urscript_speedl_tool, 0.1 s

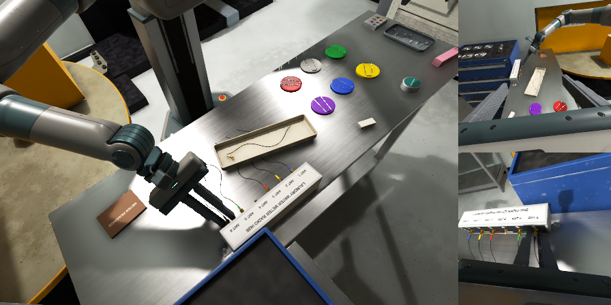R -64 569 188, 62 72 -32, -73 38 -57, 15. L 298 307 614, -72 38 -58, -64 -5 77, 128. Camera 600, -8 84 54, 100 10 0

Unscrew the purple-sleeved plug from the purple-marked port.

speedl(in_tool([0.004, 0.002, -0.001, 0.54, 0.03, 0.46]), a=5) # right
rq_move(224) # right
speedl(in_tool([0.000, 0.000, 0.000, 0.00, 0.00, 0.00]), a=5) # left
rq_move(0) # left
